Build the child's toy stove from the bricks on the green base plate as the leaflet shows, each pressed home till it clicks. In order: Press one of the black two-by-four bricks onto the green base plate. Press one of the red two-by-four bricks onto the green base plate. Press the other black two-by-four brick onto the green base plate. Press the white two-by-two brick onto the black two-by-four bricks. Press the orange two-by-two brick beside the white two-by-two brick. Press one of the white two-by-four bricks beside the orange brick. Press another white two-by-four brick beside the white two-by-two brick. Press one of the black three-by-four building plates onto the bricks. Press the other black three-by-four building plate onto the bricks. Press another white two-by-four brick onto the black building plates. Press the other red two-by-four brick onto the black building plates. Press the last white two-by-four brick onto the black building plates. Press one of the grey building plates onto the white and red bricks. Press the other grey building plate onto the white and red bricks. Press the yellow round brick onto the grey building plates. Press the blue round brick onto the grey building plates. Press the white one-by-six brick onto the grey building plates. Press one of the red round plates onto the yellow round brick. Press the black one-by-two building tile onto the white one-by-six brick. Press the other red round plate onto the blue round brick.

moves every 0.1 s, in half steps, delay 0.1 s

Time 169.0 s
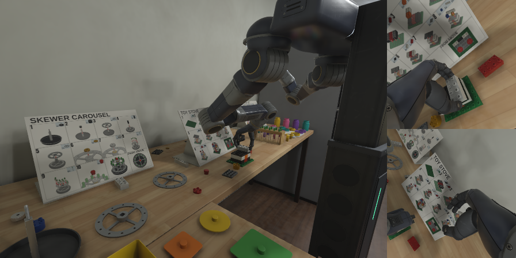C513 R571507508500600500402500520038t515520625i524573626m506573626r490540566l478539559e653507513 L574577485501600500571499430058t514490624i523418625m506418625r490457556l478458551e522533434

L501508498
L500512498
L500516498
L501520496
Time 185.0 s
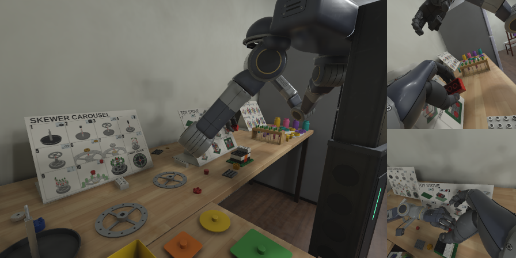C513 R569509510459564435425516564074t515503624i524591626m506591626r490540566l478539559e657530500 L561553502558570543472566430026t515473624i524433625m507432625r490458556l478458551e508543388

R490522492471518509500 L456462463521496468500e567536461
R487522491469520509500 L456464463521498468500
R485524487469520509500e500536459 L458466463519498467500
R482526484471520509500e497534455 L461468464519498467500
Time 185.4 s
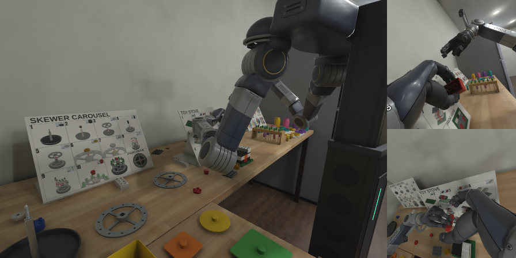C513 R566514509445545430433527570074t515503624i524591626m506591626r490540566l478539559e657539491 L551543494570546555492581442026t515473624i524433625m507432625r490458556l478458551e523551378

R479526482471520507500 L463470466519498469500
R474528479471518507500 L463472468519498469500
R474526477475516508500 L466474471519496469500
R474522477479514507500 L471476474519496469500e541510509
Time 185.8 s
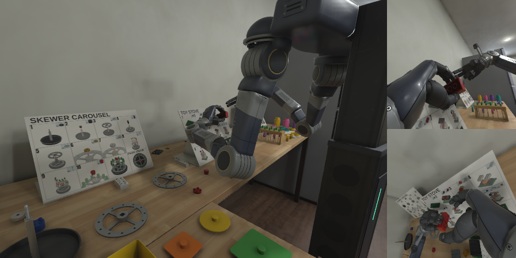C513 R561519505432525431442540571074t515503624i524591626m506591626r490540566l478539559e655547480 L542534487576519562515588455026t515473624i524433625m507432625r490458556l478458551e536555376

R474518477486508503500 L476480477519498469500e535508510
R471518474494504501500 L483484481518498473500e534506514
R459520465 L491490490514498480500e528504512
R448520455 L497496495507498486500e516502508
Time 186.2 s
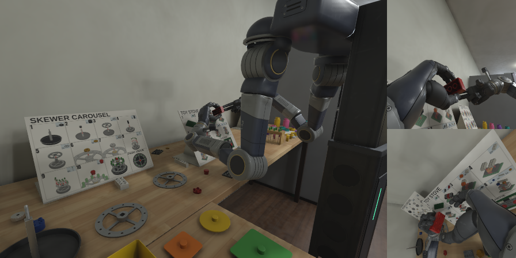C513 R554523501427515434446546570074t515503624i524591626m506591626r490540566l478539559e653552472 L536529483575492566536588469026t515473624i524433625m507432625r490458556l478458551e546557379

R455514459 L501498496504500493500
R470508470
R486504485
hold
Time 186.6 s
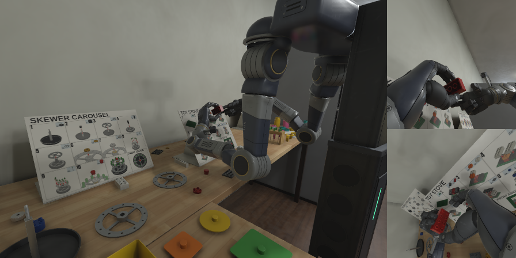C513 R545527493427515434446546570074t515503624i524591626m506591626r490540566l478539559e650553470 L535528482574484566542586473026t515473624i524433625m507432625r490458556l478458551e548558380

hold
hold
hold
R501498498 L503498497
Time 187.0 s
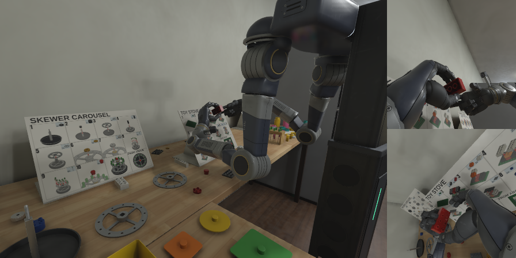C513 R544527492427515434446546570074t515503624i524591626m506591626r490540566l478539559e649553470 L535528482574484566542586473026t515473624i524433625m507432625r490458556l478458551e548558380

hold
hold
hold
R494500493502500500500
R486500485504500499500
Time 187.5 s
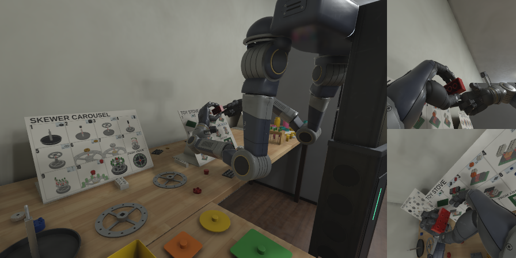C513 R544527492426515434446546570074t515503624i524591626m506591626r490540566l478539559e649553470 L536528482574484566542587473026t515473624i524433625m507432625r490458556l478458551e548558380

R483502479 L501500498
R480504478
R481502480
R484502483
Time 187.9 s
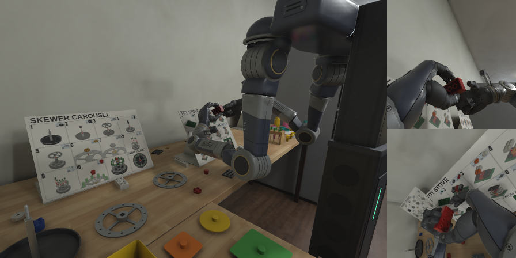C513 R540528489427516434446545571074t515503624i524591626m506591626r490540566l478539559e648553470 L536528482574484566542586473026t515473624i524433625m507432625r490458556l478458551e548558380

R491502490
hold
hold
Rt500504500i500497500m500496500
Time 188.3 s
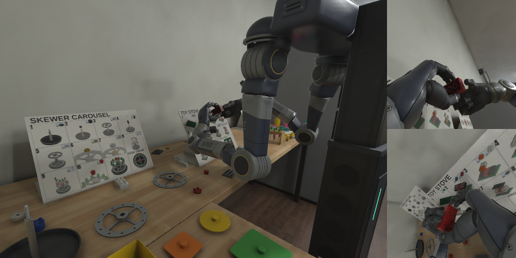C513 R538528486427516434446545571074t515503624i524591626m506591626r490540566l478539559e647553470 L536528482574484566542586473026t515473624i524433625m507432625r490458556l478458551e548558380

Ri500496500m500495500
Rt500504500
Rt500504500i500496500m500495500
Rt500504500i500496500m500495500
Rt500504500i500496500m500495500
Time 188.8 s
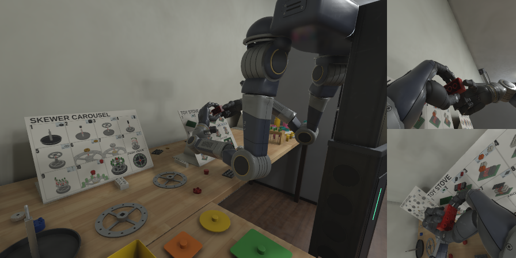C513 R538528486427516434446545571065t515507625i524587626m506586626r490540566l478539559e647553470 L536528482574484566542586473026t515473624i524433625m507432625r490458556l478458551e548558380

Rt500499500i500496500m500500499
Rt500501500i500500499m500499500
Rt501513500i499495500m500493499r500500499l501501499
Rt502527497i499489499m500487498r500500497l501501498
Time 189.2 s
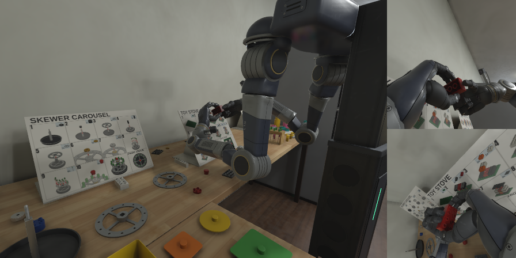C513 R538528486427516434446545571062t515507624i524584625m506584625r490540566l478539559e647553470 L536528482574484566542587473026t515473624i524433625m507432625r490458556l478458551e548558380

Rt502535493i499484498m500483496l501501497
Rr500500497
Rt502534493i499483498m499482496r500500497l500500498
Rl500500498
Rr500500497l500500498
Rl500501498 Lt503476492i498513496m499512495
Rr500501497l500501498 Lt501492498i500504499m500504499
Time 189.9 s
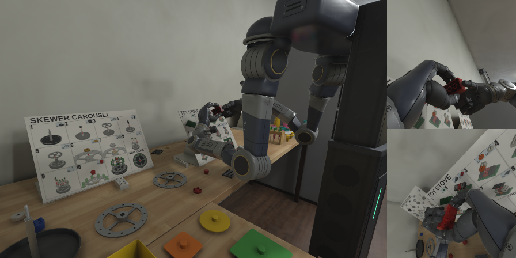C513 R538528486427516434446545571058t515510625i524583625m506583625r490540560l479540554e647553470 L536528482574484566542586473026t515473624i524433625m507432625r490458556l478458551e548558380

Lt500501500i500499500m500499500
Rr500501498l500501498 Lt500502500i500498500m500498500
Lt500503500i500497500m500497500
Lt500503500i500496500m500496500
Rr500501499 Lt500509500i500491500m500491500r500500503l500502504
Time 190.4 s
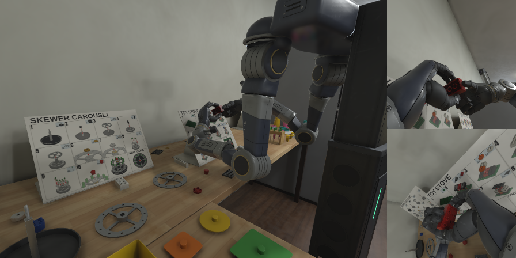C513 R538528486427516434446545571058t515510625i524583625m506583625r490541557l478542552e647553470 L536528482574484566542587473032t515477624i524430626m507429625r490458556l478458551e548558380

Lt500507500i500493500m500494500r500501504l500501503
Li500496500r500502507l501502506
Rr500501499 Lr500500504l501500503
L501500496r500500504l500500503
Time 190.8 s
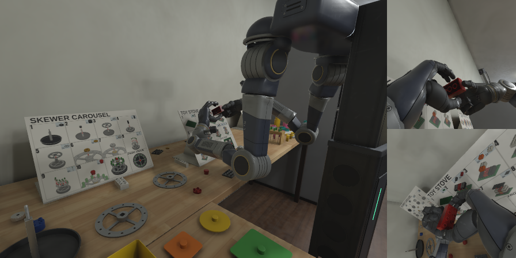C513 R538528486427516434446545571058t515510625i524583625m506583625r490542557l478542551e647553470 L536528482574484566542586473046t515484624i524423626m507423625r490459562l478460556e548558380

L488502486r500500502l500500502e514502505
L473504472r500500502
R501498498 L454510455r500500502e507500502
R501498498 L435516442498498500500t500504500i500496500m500496500l501500501e498500499
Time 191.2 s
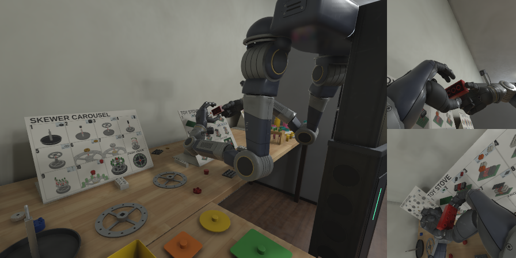C513 R538528487427516434446545571058t515510625i524583625m506583625r490542556l478542551e647553470 L531529478574484566542586473047t515484624i524423626m507423625r490459564l478460558e551558381

R506500501502498500500 L427518437489496505500t500512500i500487500m500488500r500501501e503500503
R511500503504498499500 L427520435480492509500t500513500i500487500m500487500e508500506
R515500505509496494500 L435520442472488511500e503500503
R519500504516494490500 L435518446468486512500e493500498
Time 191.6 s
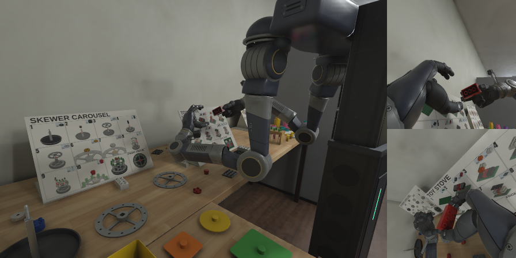C513 R539528487428518433445544571058t515510625i524583625m506583625r490542556l478542551e648553470 L515534465570495571541585466069t515495624i524411626m507411626r490460566l479460559e552558382

R521504501523492486500 L438518449468486512500i500499500e485500495
R524508498527490483500 L439520453467486510500e477498491
R526510496528490481500 L442520456467486510500e475498490
R525512494530490480500 L445518458468486512500e472496488
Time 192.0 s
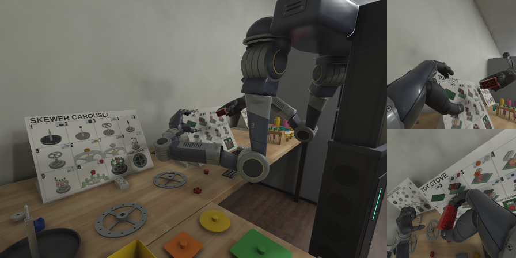C513 R544531488435538434445537575058t515510625i524583625m506583625r490543556l478542551e649551475 L500540454561519576539577449074t515498624i524409626m507409625r490460566l479460559e550558381

R525516492530488480500 L447518459468486514500e469496483
R525516492528488481500 L449518461468486512500e469494483
R525518492528490481500 L450520463468486512500e472494486
R524518490529490483500 L450520465468486512500
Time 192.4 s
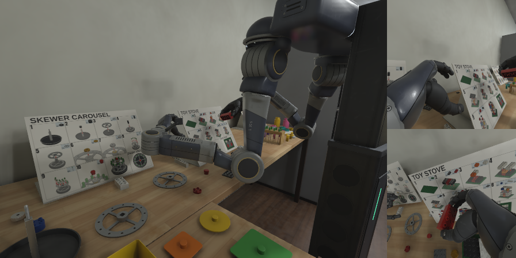C513 R550535486448562441444528578058t515510625i524583625m506583625r490543556l478542551e650548480 L487545445550543575539566435074t515498624i524409626m507409625r490460566l479460559e544557378

R526520488529488483500e509488519 L450520465468486512500
R526522488528488481500 L450522465468484512500
R524526488528490481500 L453522466468484512500
R524526488528490481500 L453522468466486512500
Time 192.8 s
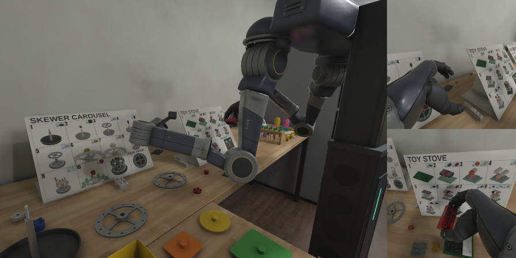C513 R556541485463580453441518578058t515510625i524583625m506583625r490543556l478542551e652546483 L475551437538565566542552425074t515498624i524409626m507409625r490460566l479460559e537555374

R523528486528488481500 L453522468466486512500e475490492
R523532486528488481500 L454524470468486512500e477492497
R523534486528490481500 L454526472468486512500
R523536486529490483500 L456526470468484512500
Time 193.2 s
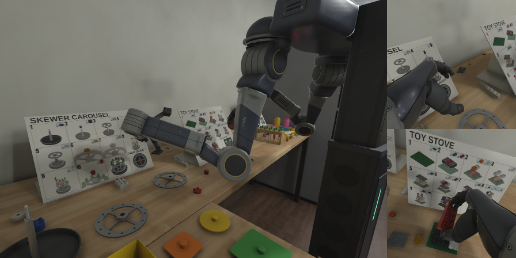C513 R561549483479593470436510576058t515510625i524583625m506583625r490543556l478542551e653545484 L464558430525583550547535419074t515498624i524409626m507409625r490460566l479460559e532553372

R521540485531490482500 L456526470468484512500
R521542487528490481500e508494506 L456528471466486512500
R520542487525490484500 L457530473466486512500
R516542490521492487500 L457532475468486512500
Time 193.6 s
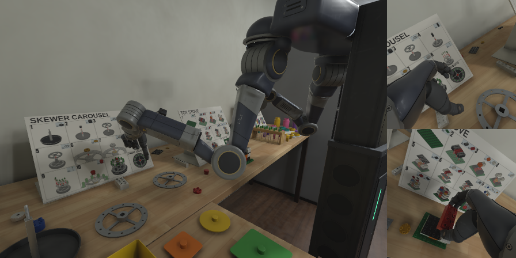C513 R566558480494599490431503572058t515510625i524583625m506583625r490543556l478542551e654545484 L453565423513595529554518418074t515498624i524409626m507409625r490460566l479460559e527551369

R512540491514494490500 L457534475468486512500
R509536494507498494500 L459534475468486514500
R507534496 L468530479474488510500
R506530499 L476528485481492507500
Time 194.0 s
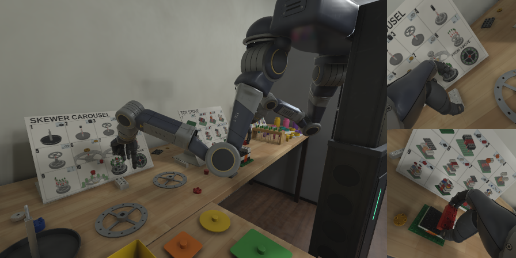C513 R568567479500600500429501570058t515510625i524583625m506583625r490543556l478542551e657545483 L443573416503600507561504421074t515498624i524409626m507409625r490460566l479460559e524549369

R504518499 L476532485489496505500
L475538483497498503500
L480538486e497498495
L489532490
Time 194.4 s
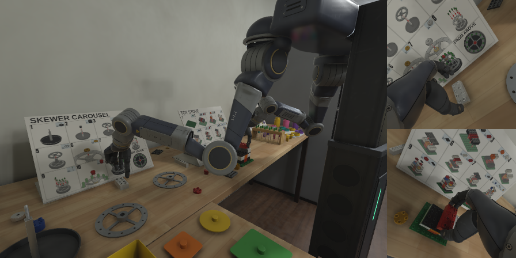C513 R569570479500600499429501570058t515510625i524583625m506583625r490543556l478542551e659545482 L437581413500600500564500423074t515498624i524409626m507409625r490460566l479460559e522549369

L499518494
hold
hold
hold
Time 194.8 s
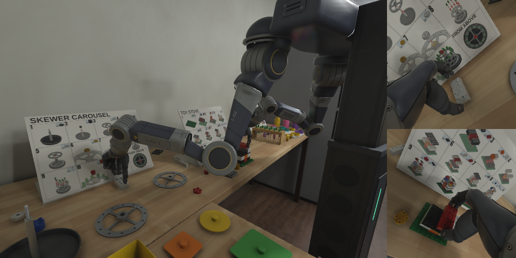C513 R569570479500600499429501570058t515510625i524583625m506583625r490543556l478542551e659545482 L436585412500600500564500423074t515498624i524409626m507409625r490460566l479460559e522549368

L502498500
hold
L502498501
hold
L502496501
hold
L502498500
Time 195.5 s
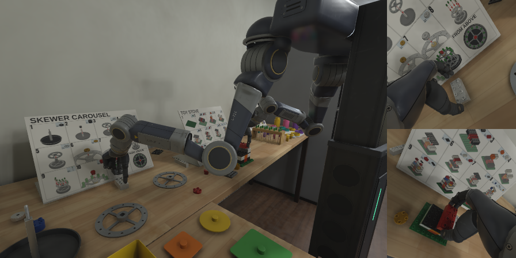C513 R569570479500600499429501570058t515510625i524583625m506583625r490543556l478542551e659545482 L435584412500600500564500423074t515498624i524409626m507409625r490460566l479460559e522549369

hold
R504500499
R502502501502500501500
R502508501504500501500
R502518500
R504524499
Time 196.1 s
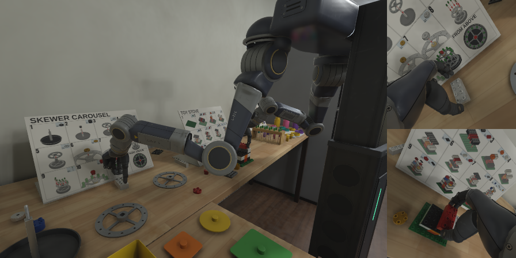C513 R569571480500600501429499570058t515510625i524583625m506583625r490543556l478542551e660545482 L435585412500600500564500423074t515498624i524409626m507409625r490460566l479460559e522549369

R504526499
R502518501
R504508501
R504502501
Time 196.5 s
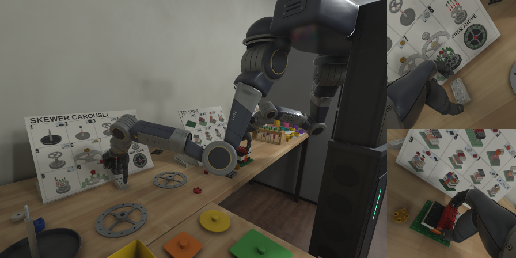C513 R569576479500600501429499570058t515510625i524583625m506583625r490543556l478542551e662545481 L435585412500600500564500423074t515498624i524409626m507409625r490460566l479460559e522549369

R502502500
R502504500
R504504499
R504506499
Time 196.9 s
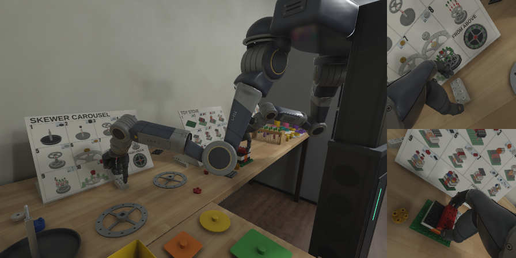C513 R569577480500600501429499570058t515510625i524583625m506583625r490543556l478542551e662545481 L435585412500600500564500423074t515498624i524409626m507409625r490460566l479460559e522549369

R502510500
R502514500
R504520499
R504524499
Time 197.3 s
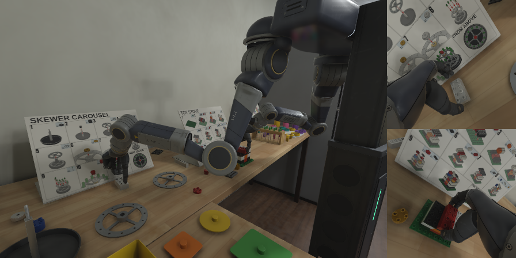C513 R569577480499600501429499570058t515510625i524583625m506583625r490543556l478542551e663545481 L436584412500600500564500423074t515498624i524409626m507409625r490460566l479460559e522548369

R504526499
R504524499
hold
hold
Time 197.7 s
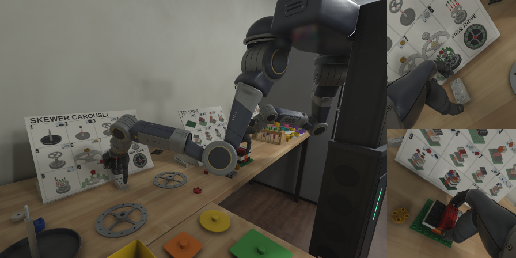C513 R569579480499600502429498570058t514510624i524582625m506582625r490543556l478542551e663544481 L436585412500600500564500423074t515498624i524409626m507409625r490460566l479460559e522548369

R504510499500500498500
R504502499500498500500t502527496i499487499m500487498
R504502499t500509500i500496500m500495500
Rt500499500i500501500m500501500
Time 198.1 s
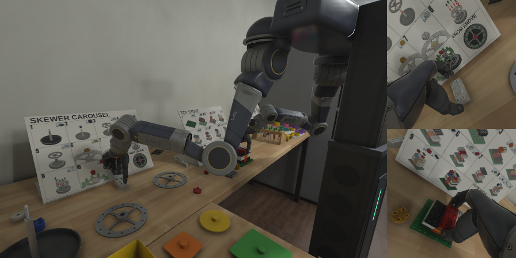C513 R569579480499600502428498570058t515510624i524583625m506582625r490543556l478542551e663544482 L435585412500600500564500423074t515498624i524409626m507409625r490460566l479460559e522549369

Rt499498500i500502500m500502500
Rt500497500i500503500m500503500
Rt500496500i500504500m500504500
Rt500495500i500506500m500506500r500500503l500499501
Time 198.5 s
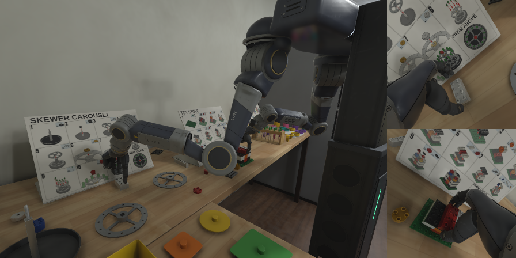C513 R569579480499600502428498570064t514507625i524586625m506585625r490543556l478542551e664544482 L435585412500600500564500423074t515498624i524409626m507409625r490460566l479460559e522549368

R502498500t500497500i500503500m500503500r500499504l501498505
Rt500499500r500498507l500499504
Rr500499504l500499503
Rt501501500r500500504l500500502
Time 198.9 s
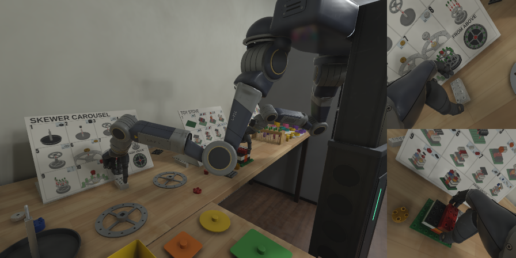C513 R569579480499600502428498570072t514503625i524590625m506589625r490541561l478540555e664544482 L435584412500600500564500423074t515498624i524409626m507409625r490460566l479460559e522549369

Rr500500502
Rr500500502l501500502
Rr500500502
Rr500500502l500500502 Le495490481
Rr500499501 Le491482461
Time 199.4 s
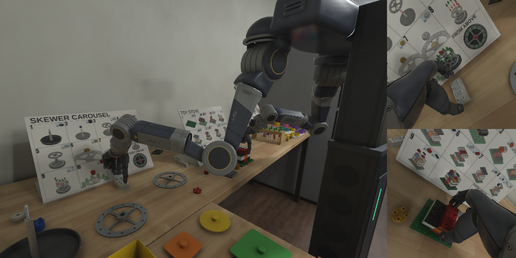C513 R569579480499600502428498570071t515504625i524590625m506589625r490541565l479540558e664544482 L436585412500600500564500423074t515498624i524409626m507409625r490460566l479460559e522549369

Rr500499501l500500501 Le487478456
Le487474456
Rl501499501 L502496500e485470456
Le483466457
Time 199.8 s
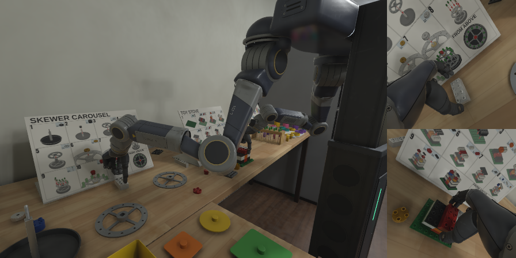C513 R569579480499600502428498570071t515504625i524590625m506589625r490540566l478540559e664544482 L435584412500600500564500423074t515498624i524409626m507409625r490460566l479460559e520544359

L502498500e481464457
Re499496506 Le480460460
Le479456462
Le477452464
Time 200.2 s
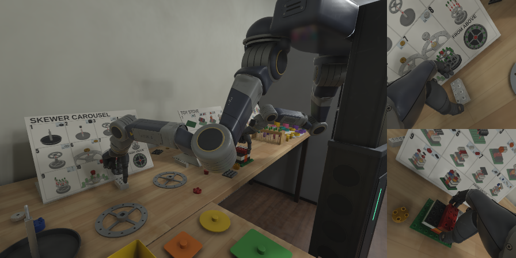C513 R569579480499600502428498570071t515504625i524590625m506589625r490540566l479539560e663544482 L435584412500600500564500423074t515498624i524409626m507409625r490460566l479460559e516536350

Le476448469
Le483462479
hold
hold
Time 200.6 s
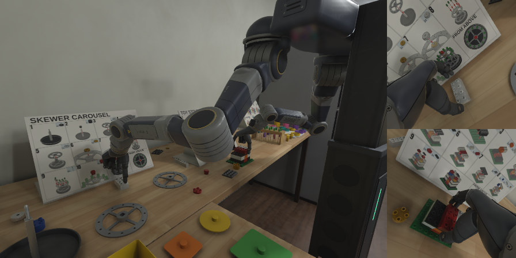C513 R569579480499600502428498570071t515504625i524590625m506589625r490540566l479539560e664543482 L435584412500600500564500423074t515498624i524409626m507409625r490460566l479460559e511526343

hold
R502484500 L504494499
R502466501 L504492499
R502452508 L504498499
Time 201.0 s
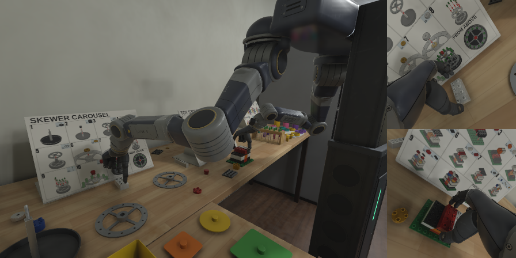C513 R569577480499600502428498570071t515504625i524589625m506589625r490540566l479539560e663544482 L435584412500600500564500423074t515498624i524409626m507409625r490460566l479460559e511525343

R503446520500498500500 L504504499
R504440542500496500500 L504504499
R506438560500494500500
R507438570500492500500e500466543
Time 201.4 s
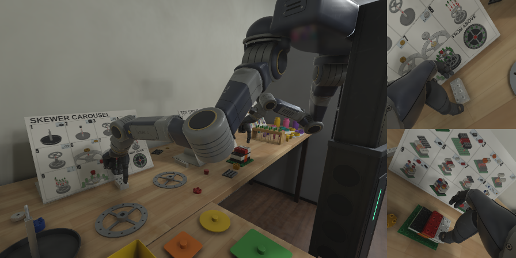C513 R569564487499600502427498568071t515504625i524589625m506589625r490540566l479539560e661543485 L436585412500600500564500423074t515498624i524409626m507409625r490460566l479460559e511526343

R505438573500492498500e500460549
R506442568498492499500e500460543
R504448561498494500500e502464534
R504460544500496500500
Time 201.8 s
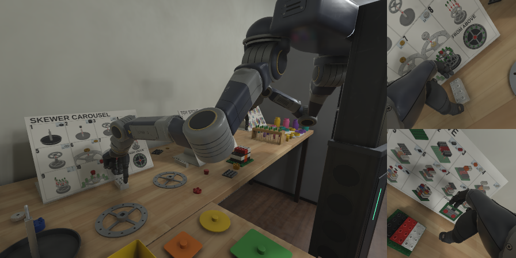C513 R570551503500600500423500564071t515504625i524589625m506589625r490540566l479539560e661535495 L436585412500600500564500423074t515498624i524409626m507409625r490460566l479460559e511526343

R505474528
R503488514
R503496503500500502500
hold
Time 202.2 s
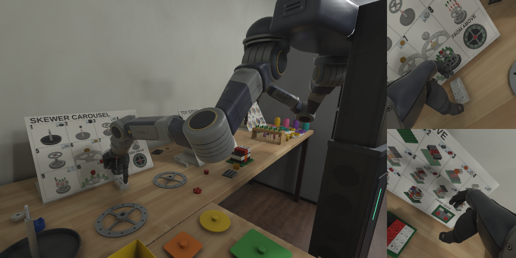C513 R570546508500600500422500562071t515504625i524589625m506589625r490540566l479539560e661530499 L436585412500600500564500423074t515498624i524409626m507409625r490460566l479460559e511526343

hold
hold
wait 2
R504502499
hold
